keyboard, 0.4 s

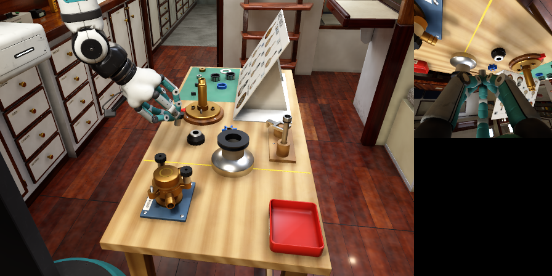R -97 386 690, 58 78 22, 38 -50 78, 10, tips 0 -11 145, 9 -2 145, 10 12 146, -7 11 145, -16 -7 145. Base. Camera 529, -1 56 83, 100 2 0

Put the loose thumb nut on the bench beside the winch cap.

> f18 i5 l13 x10 index -1 0 -1 middle -1 -1 -1 little 1 1 0
